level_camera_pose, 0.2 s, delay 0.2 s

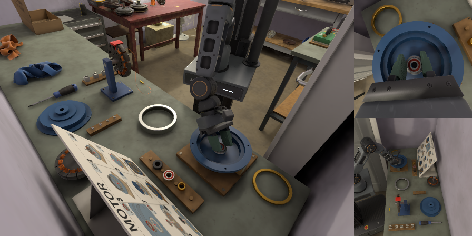R 167 473 391, 35 71 -61, -87 0 -50, 33. Base. Camera 547, 4 68 73, 100 -5 0
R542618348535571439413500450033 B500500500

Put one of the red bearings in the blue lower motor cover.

R542618348535570438413500450048
